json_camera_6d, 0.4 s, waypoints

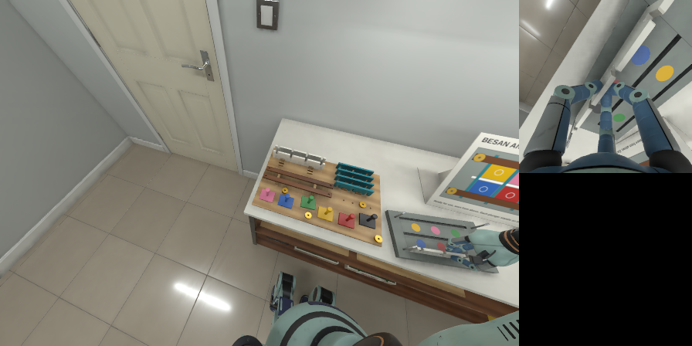R 636 261 565, -5 55 84, 13 -83 55, 3, tips 0 -14 146, 5 5 146, -6 5 144. Base. Head 19 58. Camera 1473, 0 -54 -84
{"arm": {"position": [0.636, 0.261, 0.565], "rotation": [-0.991, -0.132, 0.032, 0.128, -0.827, 0.547], "gripper": 0.003, "thumb": [0.000, -0.014, 0.146], "index": [0.005, 0.005, 0.146], "middle": [-0.006, 0.005, 0.144]}, "base": [0.000, 0.000, 0.000], "head": [0.337, 1.004]}

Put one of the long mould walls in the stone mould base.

{"arm": {"position": [0.633, 0.243, 0.542], "rotation": [-0.991, -0.133, 0.031, 0.129, -0.827, 0.547], "gripper": 0.018, "thumb": [0.000, -0.021, 0.147], "index": [0.015, 0.010, 0.146], "middle": [-0.013, 0.008, 0.145]}, "base": [0.000, 0.000, 0.000], "head": [0.337, 1.004]}
